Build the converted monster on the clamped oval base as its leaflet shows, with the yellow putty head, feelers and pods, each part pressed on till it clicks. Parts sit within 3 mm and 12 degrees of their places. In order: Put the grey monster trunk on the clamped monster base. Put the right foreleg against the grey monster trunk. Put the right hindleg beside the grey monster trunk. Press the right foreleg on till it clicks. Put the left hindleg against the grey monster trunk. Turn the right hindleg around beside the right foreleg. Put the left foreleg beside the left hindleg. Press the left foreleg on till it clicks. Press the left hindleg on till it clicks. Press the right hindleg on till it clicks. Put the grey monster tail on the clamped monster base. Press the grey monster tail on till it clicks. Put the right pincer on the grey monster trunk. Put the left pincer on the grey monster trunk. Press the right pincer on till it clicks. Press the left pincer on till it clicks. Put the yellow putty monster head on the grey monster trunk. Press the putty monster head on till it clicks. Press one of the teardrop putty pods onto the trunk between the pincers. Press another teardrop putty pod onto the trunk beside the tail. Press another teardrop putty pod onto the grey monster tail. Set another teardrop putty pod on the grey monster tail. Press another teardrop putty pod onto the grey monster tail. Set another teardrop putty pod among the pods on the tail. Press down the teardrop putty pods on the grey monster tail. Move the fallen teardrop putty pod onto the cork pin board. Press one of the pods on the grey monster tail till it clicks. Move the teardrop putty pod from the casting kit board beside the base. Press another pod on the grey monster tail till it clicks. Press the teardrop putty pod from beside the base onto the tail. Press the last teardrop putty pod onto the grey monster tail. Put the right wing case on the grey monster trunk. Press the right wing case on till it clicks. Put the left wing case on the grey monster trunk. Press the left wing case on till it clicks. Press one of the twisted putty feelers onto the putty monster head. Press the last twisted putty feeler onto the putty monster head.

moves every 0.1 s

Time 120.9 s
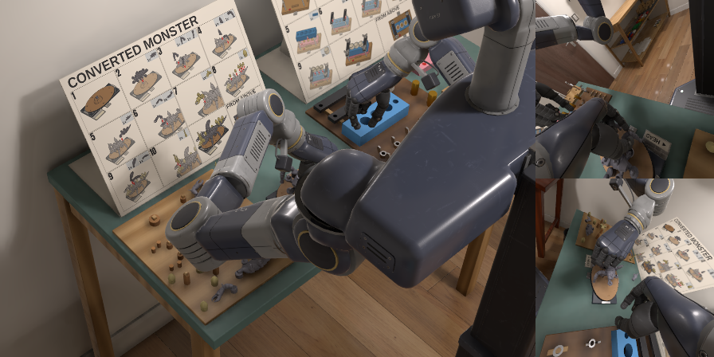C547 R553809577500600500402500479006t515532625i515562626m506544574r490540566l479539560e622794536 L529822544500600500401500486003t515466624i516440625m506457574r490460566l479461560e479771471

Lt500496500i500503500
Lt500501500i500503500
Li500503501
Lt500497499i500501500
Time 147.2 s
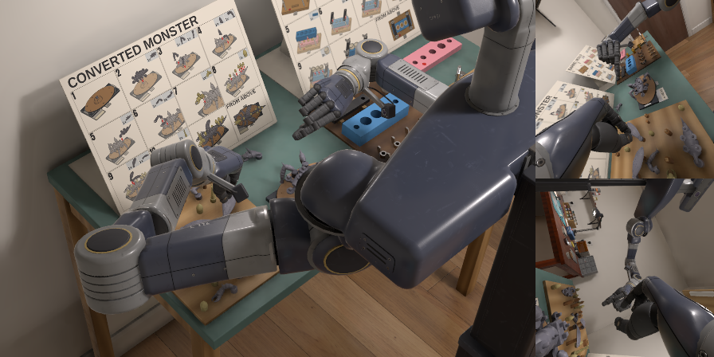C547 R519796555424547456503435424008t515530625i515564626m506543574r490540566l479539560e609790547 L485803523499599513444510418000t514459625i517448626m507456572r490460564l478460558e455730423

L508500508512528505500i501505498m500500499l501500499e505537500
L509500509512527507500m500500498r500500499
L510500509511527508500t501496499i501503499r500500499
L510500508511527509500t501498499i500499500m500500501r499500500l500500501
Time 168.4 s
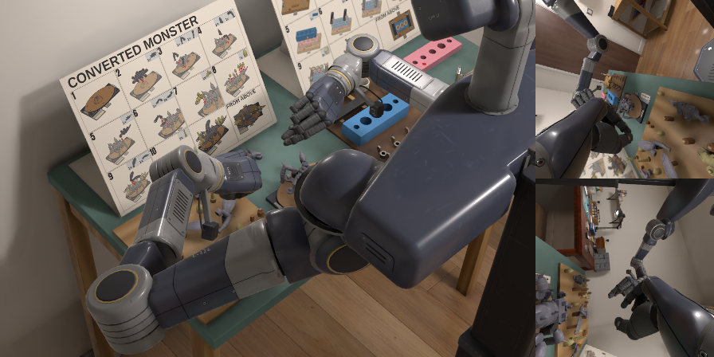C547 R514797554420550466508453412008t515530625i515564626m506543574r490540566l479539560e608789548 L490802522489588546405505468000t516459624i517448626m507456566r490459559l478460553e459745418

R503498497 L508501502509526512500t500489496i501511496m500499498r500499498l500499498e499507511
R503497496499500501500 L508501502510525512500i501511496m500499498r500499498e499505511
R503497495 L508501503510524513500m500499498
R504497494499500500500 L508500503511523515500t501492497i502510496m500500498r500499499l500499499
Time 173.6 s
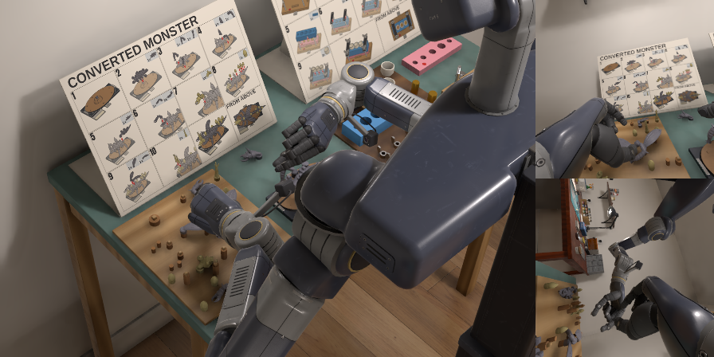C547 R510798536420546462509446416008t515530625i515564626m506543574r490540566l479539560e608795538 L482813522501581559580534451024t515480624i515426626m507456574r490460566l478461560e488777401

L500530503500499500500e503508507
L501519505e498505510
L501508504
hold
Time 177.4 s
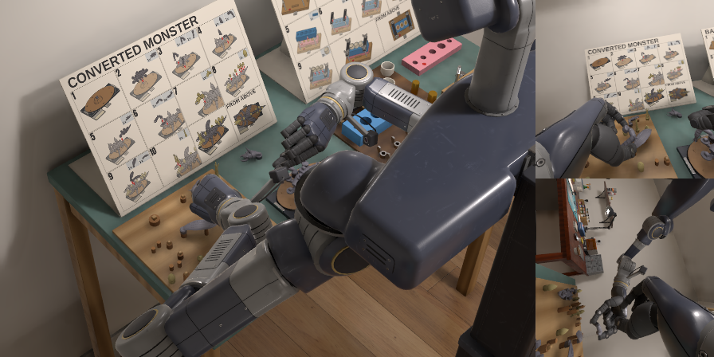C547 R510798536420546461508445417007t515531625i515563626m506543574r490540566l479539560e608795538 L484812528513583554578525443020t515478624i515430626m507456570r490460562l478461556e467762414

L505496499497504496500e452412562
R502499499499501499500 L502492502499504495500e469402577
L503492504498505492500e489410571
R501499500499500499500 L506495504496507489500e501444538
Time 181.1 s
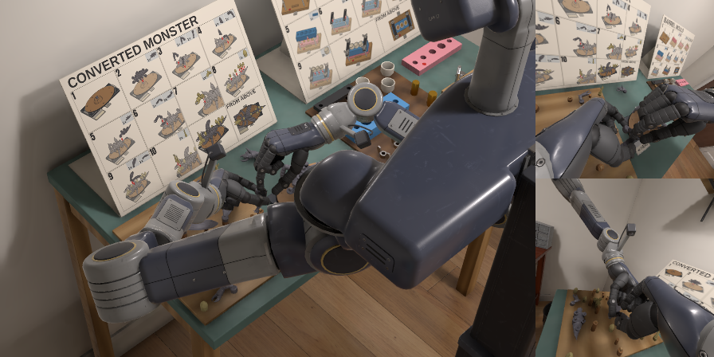C547 R505805529462583460412455490007t515531625i515563626m506543574r490540566l479539560e611799520 L500811530583553520540471413020t514478624i515431625m507456570r490460562l479461556e456743428

hold
hold
R500502498499502500500
R499505497497505501500
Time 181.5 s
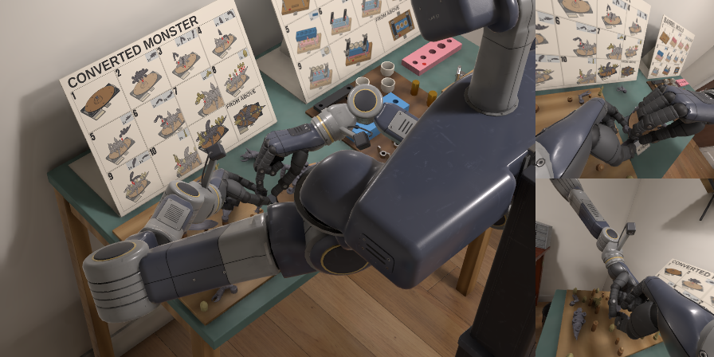C547 R504806529461583460411454492007t515531625i515563626m506543574r490540566l479539560e611800519 L500811530583553520540471413020t514478624i515431625m507456570r490459562l479461556e456743428

R498506496496506501500
R498507496497506501500
R497508496498504501500
R497509495
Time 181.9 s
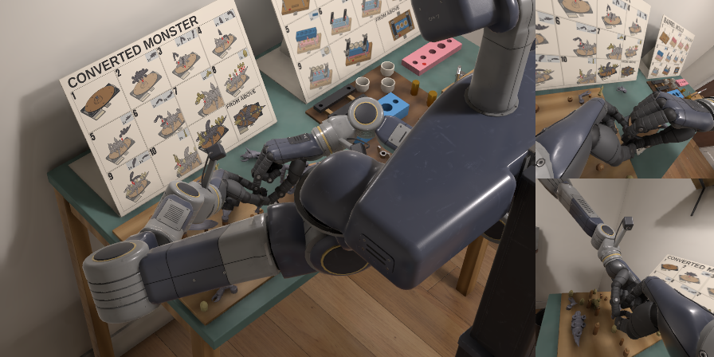C547 R502809527457581460412453501007t515531625i515563626m506543574r490540566l479539560e611800512 L500811530583553520540471413020t514478624i515431625m507456570r490459562l479461556e456743428

R497508496499501500500
R498506497
hold
Lt502496499i500504499
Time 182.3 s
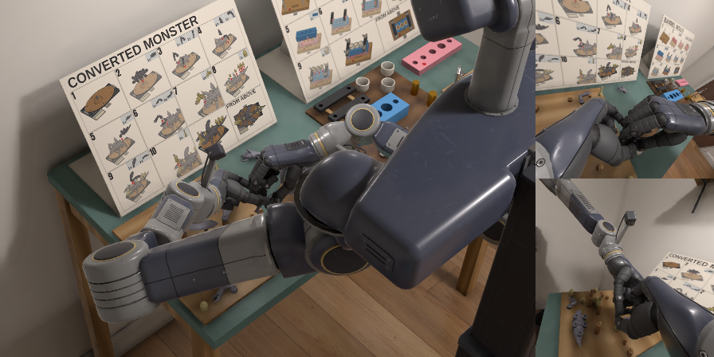C547 R501812526457580459412453502007t515531625i515563626m506543574r490540566l479539560e611800510 L499811530583553520540471413020t514478624i515431625m507456570r490459562l479461556e456743428

R501499499
hold
Rt500505500i500495500
Rt500506500i501494500
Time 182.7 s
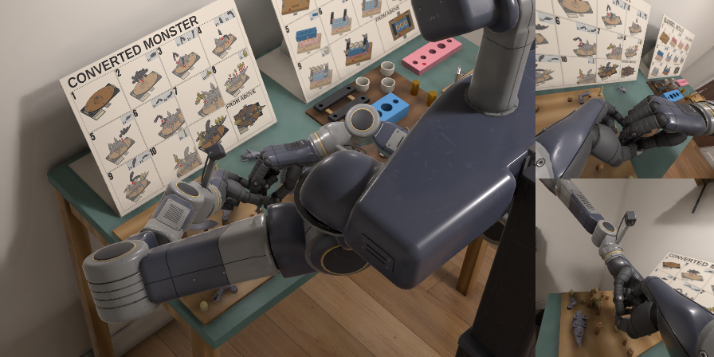C547 R501811526457580459412453502004t515533625i515560626m506543574r490540566l479539560e611800510 L500811530583553520540471413020t516478624i515431625m507456570r490459562l479461556e456743428

Rt500506500i501493500
Rt500506500i501493500
Rt500503499i500497499
Rt501507497i501493497m500500499r500500499l500500499
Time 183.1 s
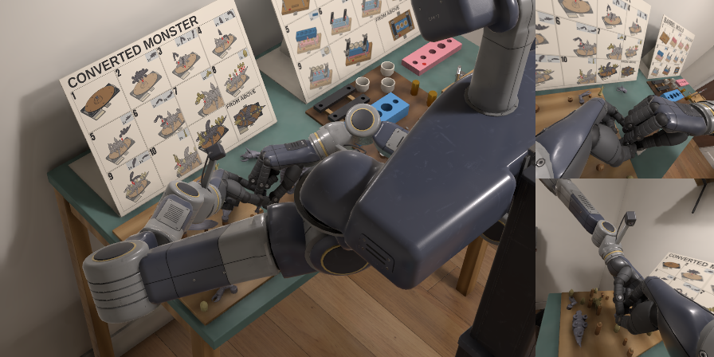C547 R501811526457580459412453502000t515535625i516556627m506543574r490540566l479539560e611800510 L499811530583553520540471413020t515478624i515431625m507456570r490459562l479461556e456743428

Rt501512496i502489495m500500497r500500497l501500497
Rt501513496
Rt501514496i502489496m500500497r500500497l501501497 Lt499496500
Rt501512496m500500497r500500497l501500497
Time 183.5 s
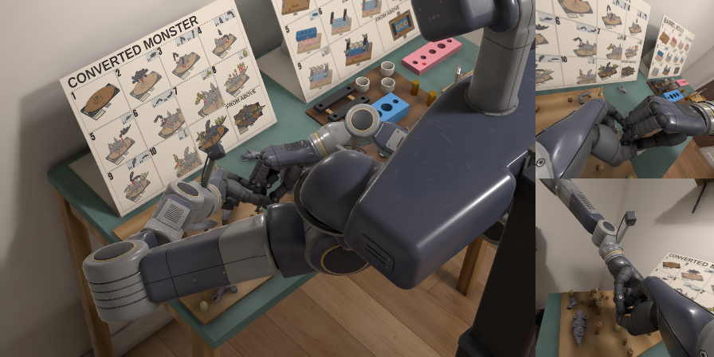C547 R501812526457580459412453502000t515537625i517556626m506543571r491540562l479540556e611800510 L499811530583553521540471413020t516478624i515431625m507456570r490459562l479461556e456743428

Rm500500497l500500498
Rm500500497r499500497l500500498
hold
Rm500500497r500501497l500501498
hold
Rm500500497r500501498l500501498 Lt499497500i500503500
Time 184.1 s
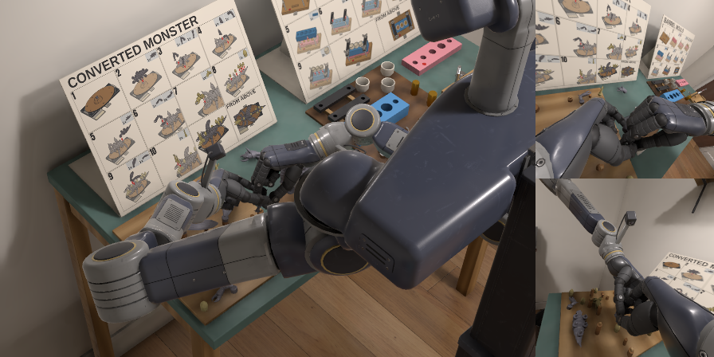C547 R501812526457580459412453502000t515536625i517556626m506544566r490541558l479540553e611800510 L499811530583553520540471413020t516478624i515431625m507456570r490459562l479461556e456742428

Lt500499500i500501500
Lt500501500i500499500
Rm500501498r500501499l500501499 Lt500502500i500498500
Lt500504500i500497500
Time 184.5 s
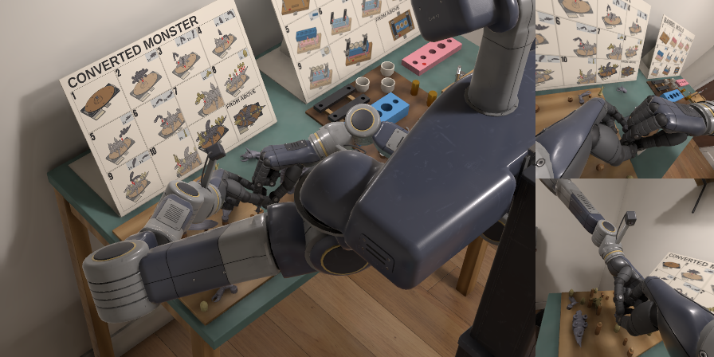C547 R501812526457580459412453502000t515536625i517556626m506544564r490541557l478541551e611800510 L499811530583553520540471413022t516479625i515429625m507456570r490459562l479461556e456742428

Lt500505500i500496500
hold
Rt502509498i500491497r499501500
Rt502506499i500494498m500500502r499500501l501500501 Lt499500500i500498500m500500502r500500502l500500502
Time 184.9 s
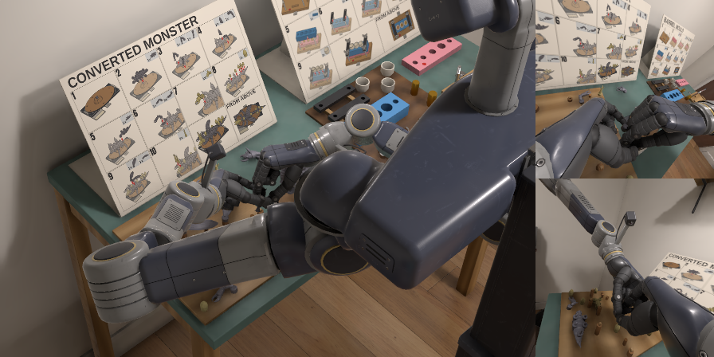C547 R501811526457580459412453502000t514537624i516556626m506545563r490542556l478542551e611800510 L500811530583553520540471413028t516484625i515425626m507456570r490459562l479461556e456743428

Rm500500503r500500502l501499502 Lm500500503
Rm500500504r500499503l501499503 Lm500500504
Lt500499500r500500502l500500502
hold
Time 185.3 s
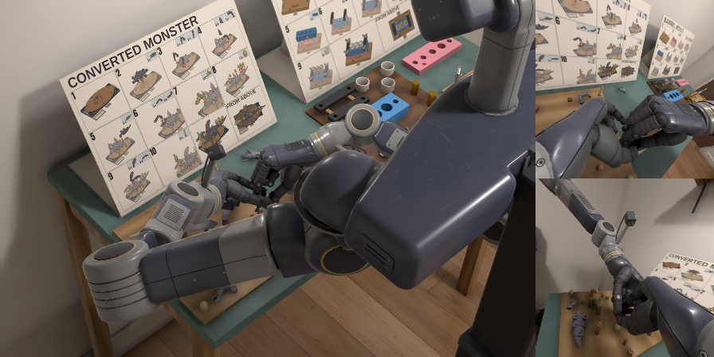C547 R501811526457580459412453502000t515536625i516556626m506544567r490542559l479541554e611800510 L500811530583553520540471413028t515483625i515424626m507456573r490459564l479461558e456743428

Le503509496
Lr500501501e506517492
Le508521490
Le510524490
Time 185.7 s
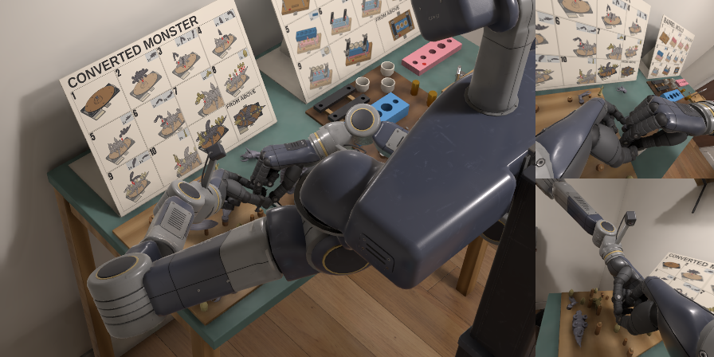C547 R501811526457580459412453502000t515536625i516556626m506545567r490542559l479541554e611800510 L499811530583553520540471413028t515483625i515424626m507456574r490459565l479461559e458748425

Le511524490
Le513526491
L501499500e514525492
L499497499e510517495
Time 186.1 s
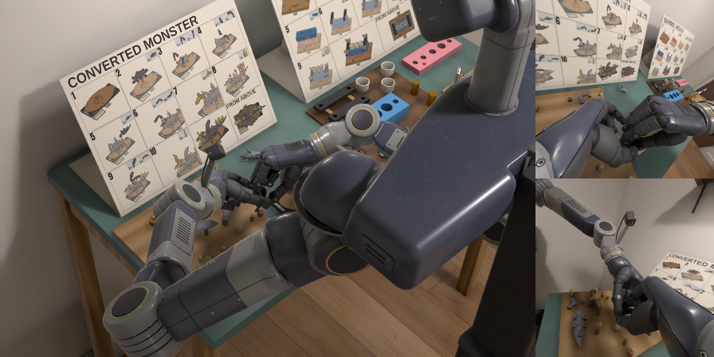C547 R501811526457580459412453502000t515536625i516556626m506545567r490542559l479541554e611800510 L499811530583552521540471413028t515483625i515424626m507456574r490460566l479461559e464759420

L495495498e505507496
L489492497
L484489495
L480486492500501502500
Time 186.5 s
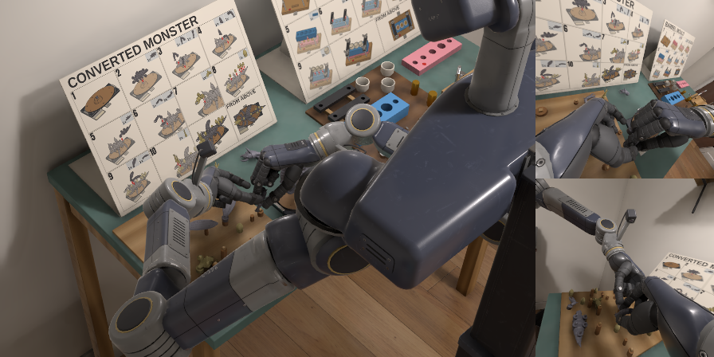C547 R501811526457580459412453502000t515536625i516556626m506545567r490542559l479541554e611800510 L494808529582553521540471413028t515483625i515424626m507456574r490460566l479461559e465760418

L481485487500501506500
L486487476499502514500e494473480
R503498500501500500500 L491490466498503521500e494461473
R508495503503500498500 L493490460498504526500
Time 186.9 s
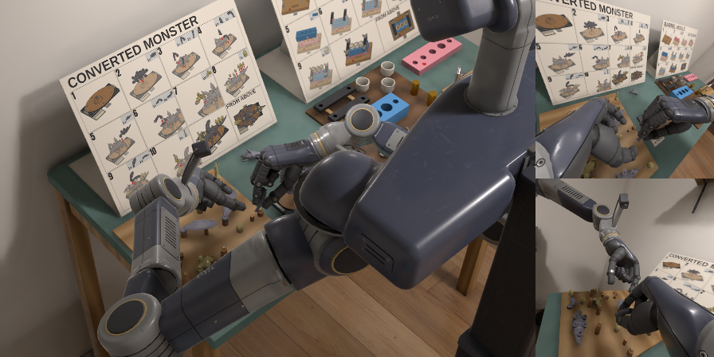C547 R501811526457581460412453501000t515536625i516556626m506545567r490542559l479541554e611800510 L487803519571568517543477413028t515483625i515424626m507456574r490460566l479461559e463749409

R516493508507501496500 L494490458497505528500
R526494514511501493500 L494491457496505528500
R535497518515502490500t502508498i501492498m500499501r500500501 L494492458496506527500
R543498522519502488500t502509497i501491497m500499500r500501500 L495493459495506527500
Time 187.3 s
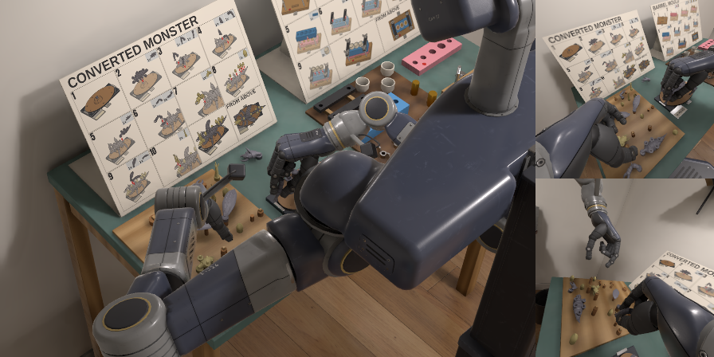C547 R510810531463588471408460497000t515536625i516556626m506545567r490542559l479541554e610800504 L483801502542590510544490411028t515483625i515424626m507456574r490460566l479461559e466730396

R544502523520502487500t502510497m500500499r500500499l500500499 L496494462495505525500
R536514519516502489500i502489496m500501498r500501498e492496474 L496495469496505521500e517486479
R524524513511501493500t502511496i502488496m500500497r500501497l500501498e491495472 L496496476496504516500e513485486
R512528506505500496500t502512496m500500497e493495478 L498497483497503511500e509490490
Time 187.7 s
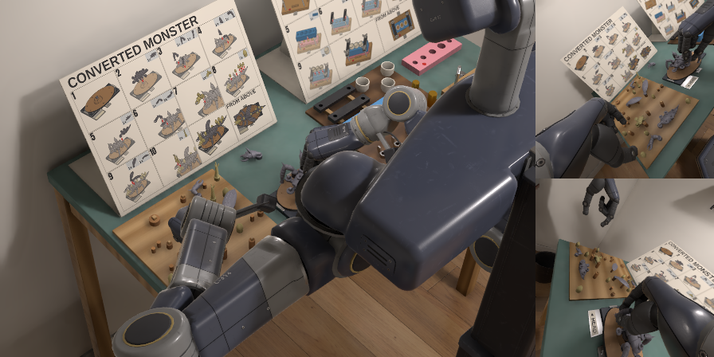C547 R527815542477597497403477492000t515537625i516556626m507545566r490542558l478541553e607799492 L479799485507600501539498408028t515483625i515424626m507456574r490460566l479461559e474723386

R504526502t502510497i502491497l500501498 L499498490498502507500e507497492
R502520501t502506499i501494498l501500500 L500499495499501504500e503498498
R501512500m500500502r500499501l501499501 Le500498501
R501505499m500500503r500499502l501499502
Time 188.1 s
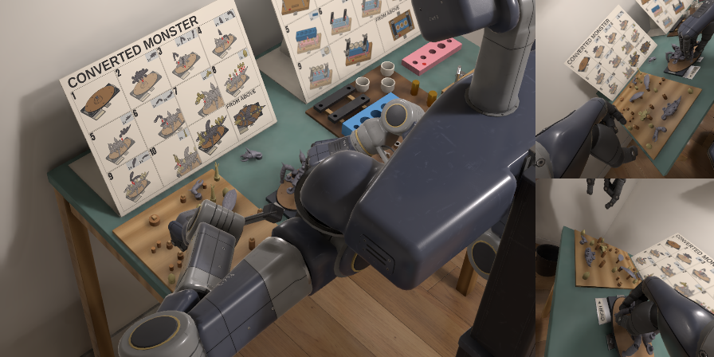C547 R528824542479598498403479492000t516536625i516556626m507544564r490543557l479541552e605797487 L478798482500600500537499407028t515483625i515424626m507456574r490460566l479461559e476722384

Rt501507498r500499502l500499502
Rm500500502r500500502
hold
hold
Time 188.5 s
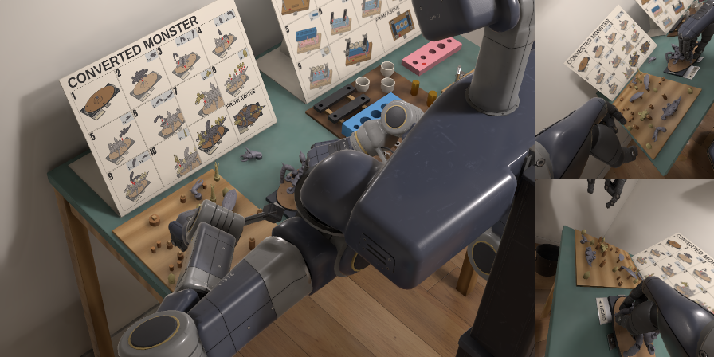C547 R528825542479598498403479492000t516537625i516557626m507544567r490542560l478540554e605797487 L478798482500600500537499407028t515483625i515424626m507456574r490460566l479461559e476722384

hold
L502499501
hold
hold
R502500500500500501500
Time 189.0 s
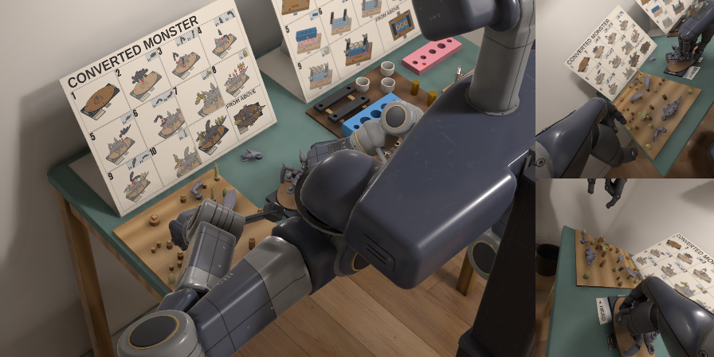C547 R528825542479598498403479492000t516537625i516557626m507544567r490542560l478540554e605797487 L478798483500600500537500407028t515483625i515424626m507456574r490460566l479461559e475722385

R502500501500500502500
R502500500499501503500
hold
R502500500499500502500
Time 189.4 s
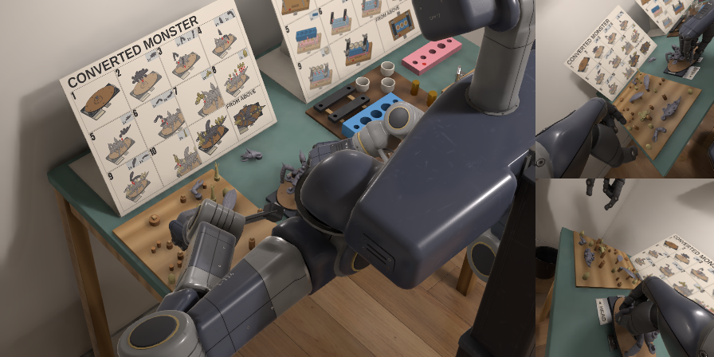C547 R528825542476597497403476493000t516537625i516557626m507544567r490542560l478540554e605796485 L478798483500600500537500407028t515483625i515424626m507456574r490460566l479461559e475722385

R502500501499500502500
R502500500499501503500
R501500500
R501500500500501502500
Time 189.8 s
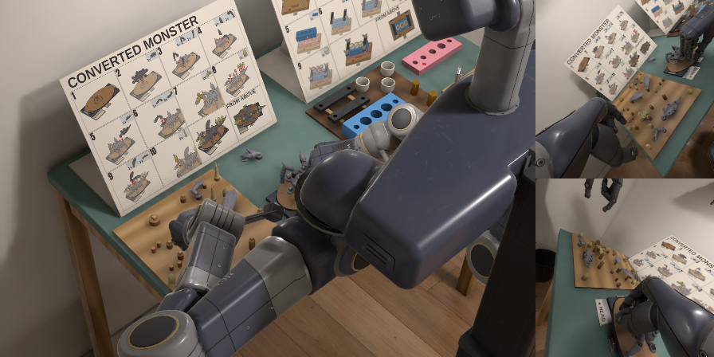C547 R528825542473596497404473494000t516537625i516557626m507544567r490542560l478540554e604796484 L478798483500600500537499407028t515483625i515424626m507456574r490460566l479461559e475722385

R502500500499500503500
R502501500
R502502500500500501500
R501501500500501501500
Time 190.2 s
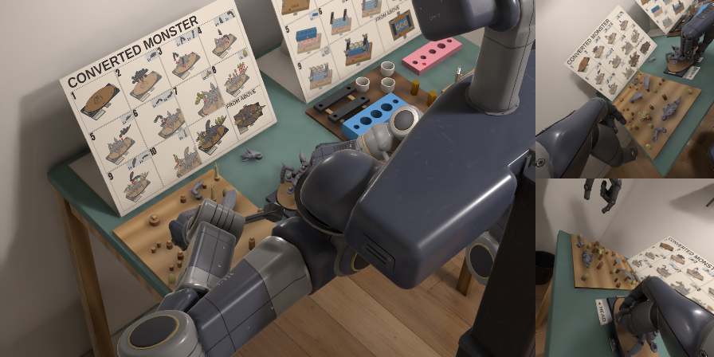C547 R528825542470595496405470494000t516537625i516557626m507544567r490542560l478540554e604795483 L478798483500600500537499407028t515483625i515424626m507456574r490460566l479461559e475722385

R501501500
hold
R500500500
R501500499
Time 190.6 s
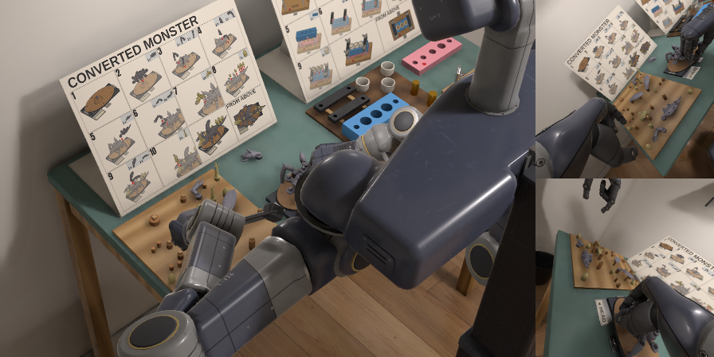C547 R528826542470595496405470495000t516537625i516557626m507544567r490542560l478540554e603795482 L478798483500600500537499407028t515483625i515424626m507456574r490460566l479461559e475722385

hold
R502500499
R502500500
hold
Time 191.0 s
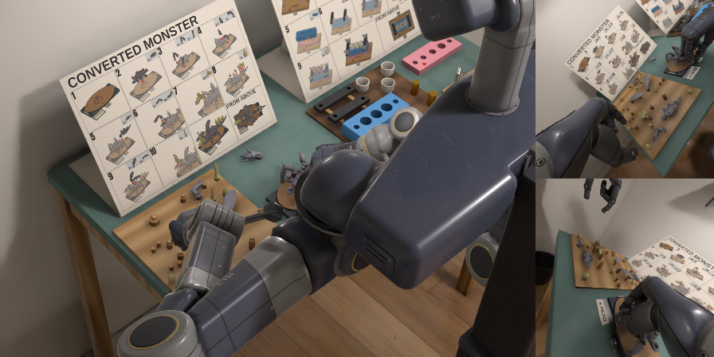C547 R528826542470595496405470495000t516537625i516557626m507544567r490542560l478540554e603795482 L478798483500600500537499407028t515483625i515424626m507456574r490460566l479461559e475722385

R502500501
hold
R501500501
R500500501
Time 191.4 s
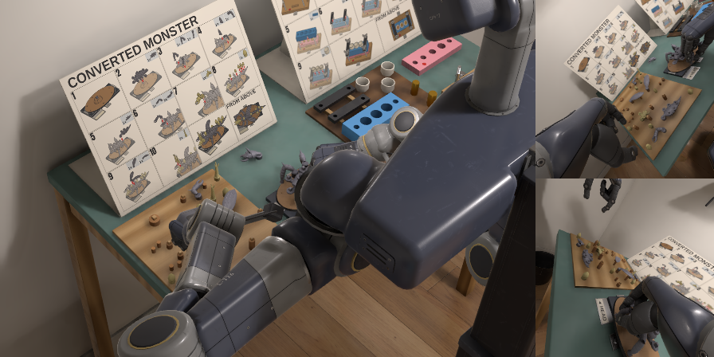C547 R528826542470595496405470495000t516537625i516557626m507544567r490542560l478540554e603795482 L478798483500600500537499407028t515483625i515424626m507456574r490460566l479461559e475722385

R500500500
Rt500506498i501493498l500500501
R501500499
hold
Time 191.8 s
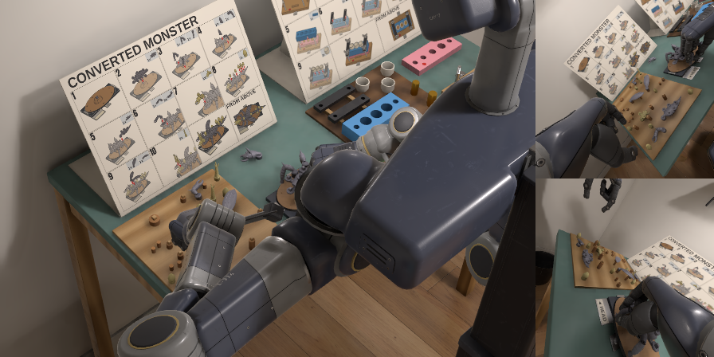C547 R528826542470595496405470495000t515536625i516556626m507544567r490542560l478540555e603795482 L478798483500600500537499407028t515483625i515424626m507456574r490460566l479461559e475722385

R502501499
R502502500
hold
R501501501
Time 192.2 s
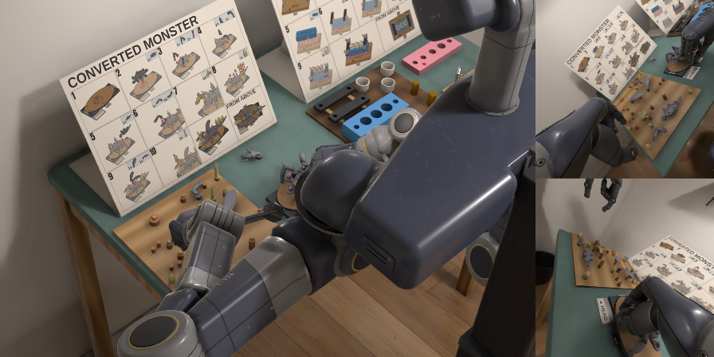C547 R528827542470595496405470495000t515536625i516556626m507544567r490542560l478540555e603795482 L478798483500600500537499407028t515483625i515424626m507456574r490460566l479461559e475722385

hold
hold
hold
Rt500503499i500496499 L507496506500498500500t500495499i501505499
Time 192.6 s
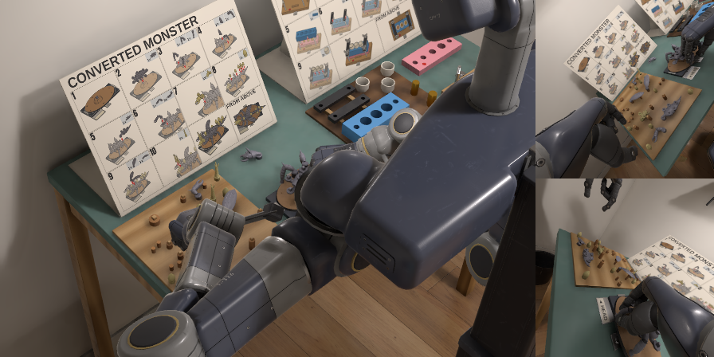C547 R528827542470595496405470495000t515536625i516556626m507544567r490542560l478540555e603795482 L478798483500600499537499407028t515482625i515424626m507456574r490460566l479461559e475722385

Rt499500500i500499500 L514493513500495500500t502478495i503521495m500500498r500500498l500500499
Rt500499500i500501500 L523494523500492500500t500494499i501506499m499500500r499500500l500500501
R501499500t500497500i500503500 L530499532500490500500t501479494i502520494m500500498r500500499l500500499e468549551
R501496500t501496500i500504500 L535507538500488500500t499510502i498490502m500500502r500500501l501500501
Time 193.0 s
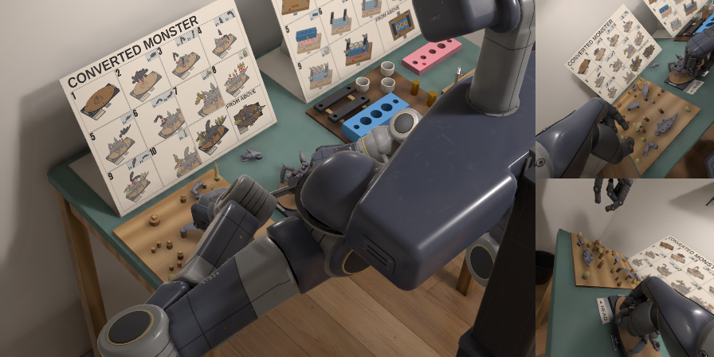C547 R528827542470595496405470495003t515534625i516558626m507544567r490542560l478540555e603795482 L489797494501600500549500413000t516465621i517442622m506456572r490460565l478461559e466737397

R501492500t500495499i499506499m500500502r500499502l500500501 L535516539500487501500t499510502r500500501
R502485500t500498499i499504499m500499503r500498503l500500502 L526532527500490501500i498486504e495547561
R502476500m500498504r500499504 L515547512499495501500e505530527
R502464500t500501500m500499504r500499503l500500502 L506548503e508520505
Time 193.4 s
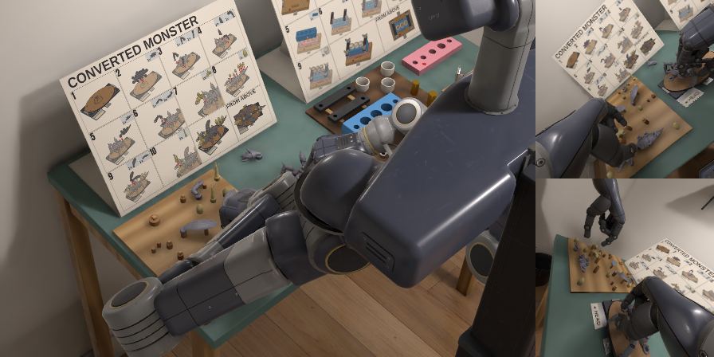C547 R528818543470595496405470495007t515531624i515563625m507543571r490540563l478540557e604796484 L498813504500600499559499419022t515478624i515428626m507456575r490460566l479461560e462757422

R504458504500499499500i500499500 L502541499e508513498
R515467522501497494500i500499500r500500502l500500501 L500530499e505508496
R527480540502494489500m499501502l501499502 L501519500e503506498
R534491550503493487500 L501509501e502503499
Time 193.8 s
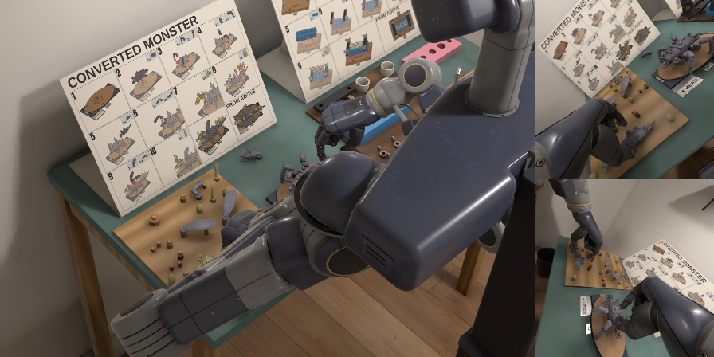C547 R536806554481598497403481488006t515531624i515562625m506543574r490540566l478540559e609800506 L498825504500600499559499419022t515479624i515428626m507456575r490460566l479461560e465762421

R535497552503493487500 Le500501499
R531499546502494488500
R526499537501495490500
R517503524501496493500
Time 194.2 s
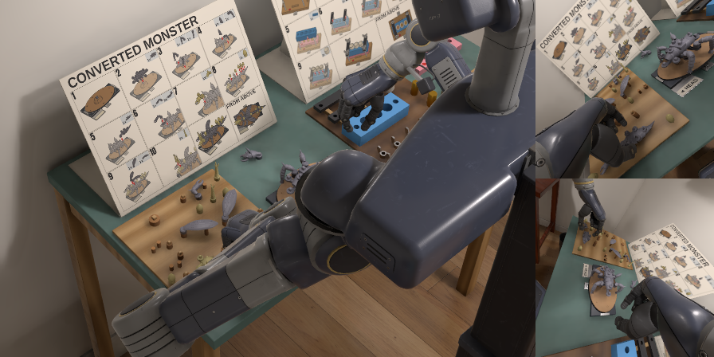C547 R549806573498600499402498480006t515531624i515562625m506544574r490540566l479539559e616796531 L498825504500600499559499419022t515479624i515428626m507456575r490460566l479461560e465762421

R510508514501498496500 L501500499
R505506506
R502502501
hold
hold
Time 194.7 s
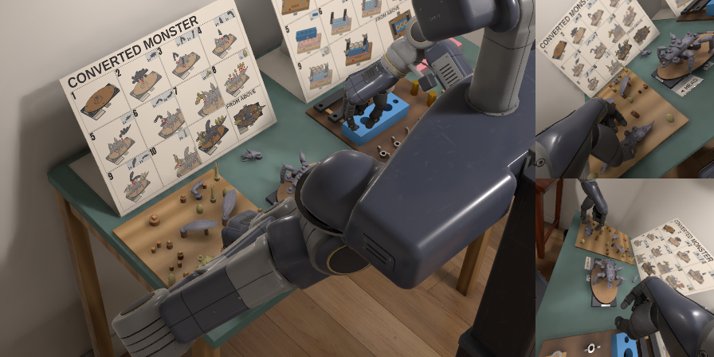C547 R551809576500600500402500479006t515531624i515562625m506544574r490540566l479539559e617795534 L498825504500600499559499419022t515479624i515428626m507456575r490460566l479461560e465762421

hold
hold
L500500499
R500500499
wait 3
Rt504502500i500504501m500500501
Rt527512497i498527501m500502517r500499505l500500501
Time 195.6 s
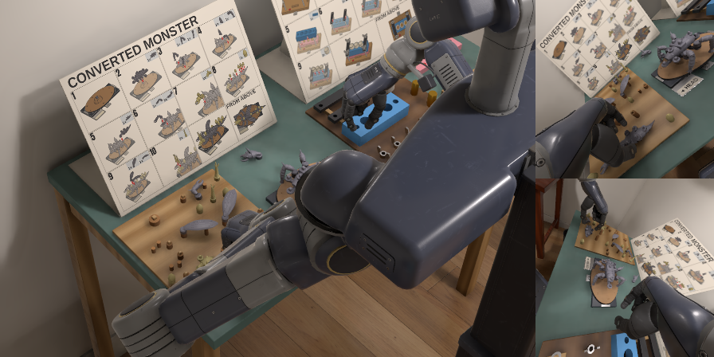C547 R551809576500600500402500479006t516532624i515563626m506544575r490540566l479539559e617796534 L498825504500600499559499419022t515479624i515428626m507456575r490460566l479461560e465762421

Rt545530485i501554492m498527544r498509535l499500516
Rt545547469i506566478m497579544r494551554l493521540
Rt521555458i511552473m498604509r493595531l483564537
Rt494546463i509526482m501576487r495589501l481578511
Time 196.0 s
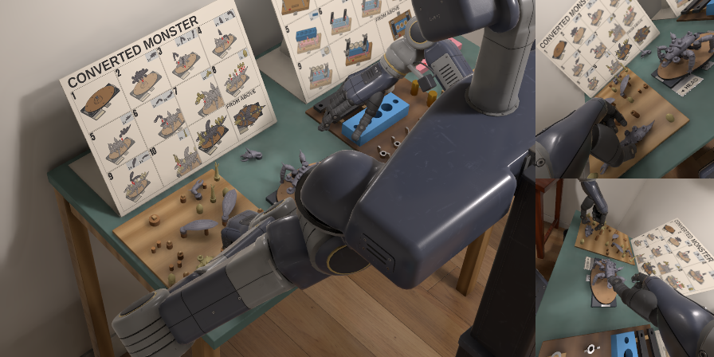C547 R551809576500600500402500479033t570586588i522636605m503633618r484610620l467579605e617796534 L498825504500600499559499419022t515479624i515428626m507456575r490460566l479461560e465762421

Rt488526479i506509492r498551482l487557489
Rt492508495i501498502m501503497l497522487
Rt499493506i495479517m500477513r500495503l500503497
Rt494478512i491447527m499431514r502456516l502483510
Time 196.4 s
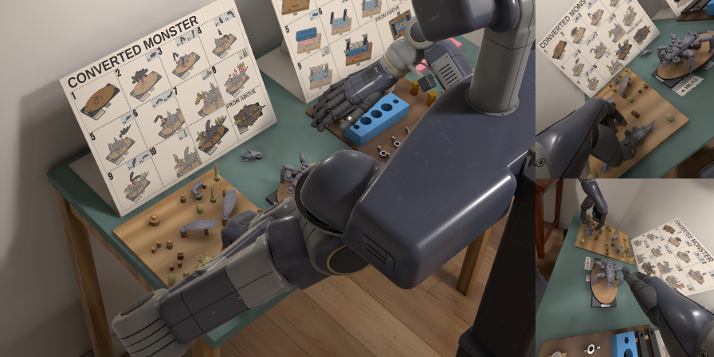C547 R551809576500600500402500479017t558598581i522628612m504633618r483633608l460616591e617795534 L498825504500600499559499419022t515479624i515428626m507456575r490460566l479461560e465762421

Rt483464511i492422520m501405480r505414497l510441508
Rt470456500i497435508m502425454r507415460l516426480
Rt471463493m502466455r506450447l514444462
Rt482477494i501488498m501494479l509480465
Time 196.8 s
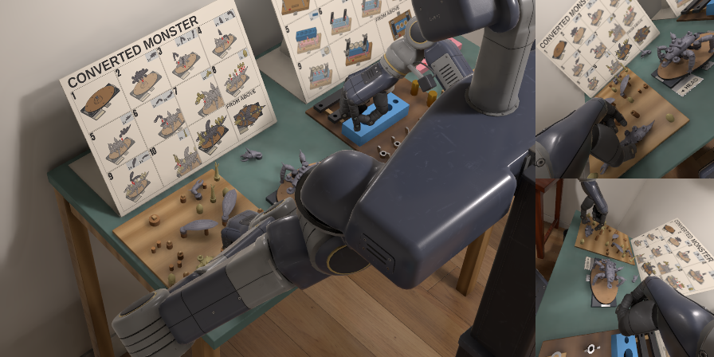C547 R551809576500600500402500479000t528551584i517554626m506544578r490540572l476539571e617796534 L498825504500600499559499419022t515479624i515428626m507456575r490460566l479461560e465762421

R500499499t491490496i500496499m501499493r500499488l503497485
Rt496497499i500496499l501499494
R498497497500498500500t498498499i500495499l500500496 L500502499501499500500
R495493492498495501500 L500508499
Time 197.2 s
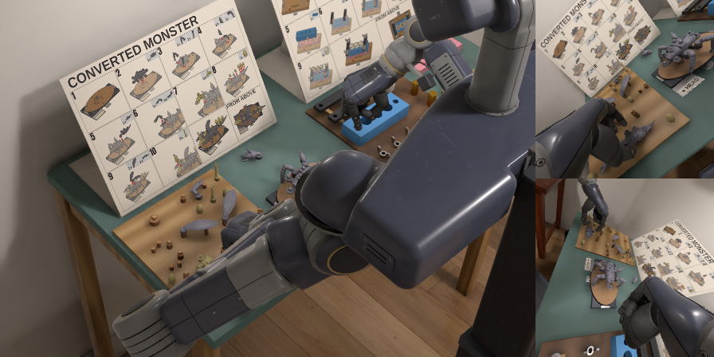C547 R550808575500600499403500477000t522545581i517549625m506543574r490540567l477538561e617795534 L497826504500600500560500420022t515479624i515428626m507456575r490460566l479461560e465763421

R488493485495489503500 L500512499
R481496478493483505500 L500512499
R474499472492478507500 L500510499
R470500467491474509500e491493516 L500508499500499499500
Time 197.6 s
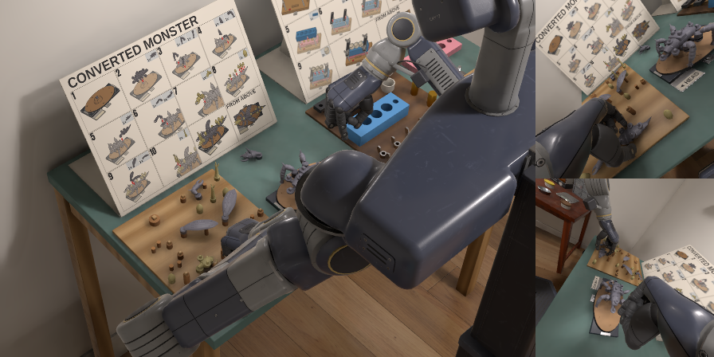C547 R540806564493599488413488451000t521544581i517548624m506543574r490540567l477538560e614794539 L497831504500600500560500420022t515479624i515428626m507456575r490460566l479461560e466764420

R468501465490473511500 L500505499
R468501465490474512500
R474508472493479511500
R485522482496487507500
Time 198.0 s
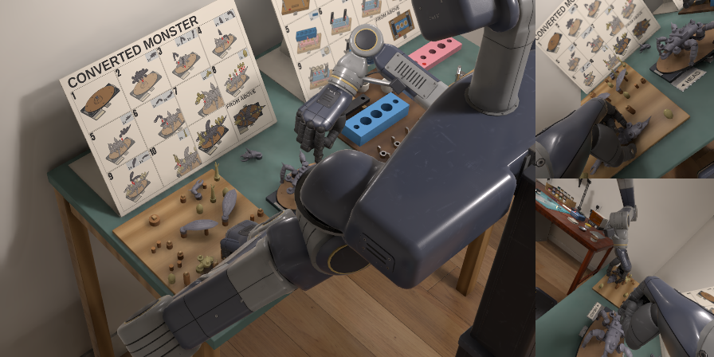C547 R528809551486595472438469427000t521544581i517548624m506543574r490540567l477538560e608791545 L497832504501600500560500420022t515479624i515428626m507456575r490460566l479461560e467765420

R494528491498494504500
R498523497499498502500
R501514499
R501506500
